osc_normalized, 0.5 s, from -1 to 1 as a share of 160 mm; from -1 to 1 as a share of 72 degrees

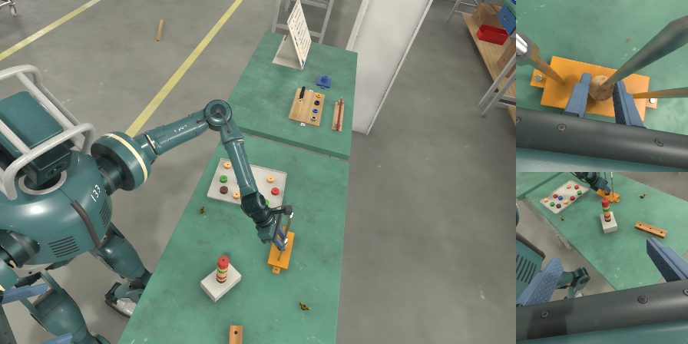R 303 -199 354, 29 81 -50, 95 -31 4, 110. L 558 396 45, 59 17 -79, 28 -96 0, 30. Base. Camera 683 -264 1045, -26 64 -72, 86 50 14

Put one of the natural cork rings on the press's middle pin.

[0.000, 0.000, 0.000, 0.000, 0.000, 0.000, -1.00, 0.002, -0.004, -0.001, 0.004, 0.003, -0.001, 0.26, 0.000, 0.000, 0.000]
